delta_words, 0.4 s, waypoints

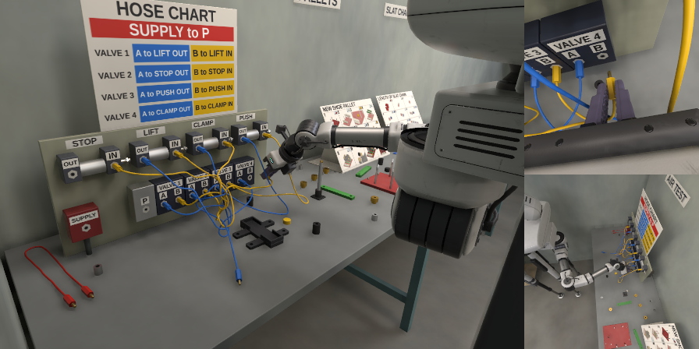R 25 389 999, -48 73 49, 73 2 68, 12. Base. Camera 504, 1 36 93, 100 -2 0

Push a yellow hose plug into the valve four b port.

R left 22 down 21 away 13 tipaway 0 close 12 B500500500
